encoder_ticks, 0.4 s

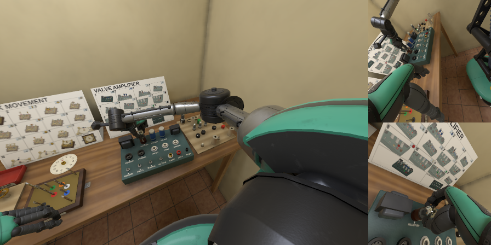R joints 73 27 -89 87 36 -94 93, 540 -129 120, -6 -14 -99, 83 -55 3, 24, tips 14 27 124, 24 66 126, 5 65 125, -10 43 56, -22 41 51. L joints 101 92 -118 128 108 -50 -52, 315 243 163, 0 0 -100, -26 97 0, 96, tips 15 12 123, 21 -106 124, 4 -106 125, -13 -107 122, -28 -104 102. Torso joints 385. Base. Head -37 42. Camera 74 -50 589, 58 -45 -68, -60 -80 1
2875,2354,1039,3039,2461,983,3108,24,14,27,124,24,66,126,5,65,125,-10,43,56,-22,41,51,3202,3100,710,3500,3280,1479,1454,96,15,12,123,21,-106,124,4,-106,125,-13,-107,122,-28,-104,102,385,0,0,2048,1628,2526

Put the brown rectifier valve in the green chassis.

2866,2351,1035,3030,2457,991,3111,9,17,51,116,22,53,121,6,54,121,-10,43,56,-21,41,51,3202,3097,710,3498,3281,1478,1455,96,15,12,123,21,-106,124,4,-106,125,-13,-107,122,-28,-104,102,384,0,0,2048,1628,2525
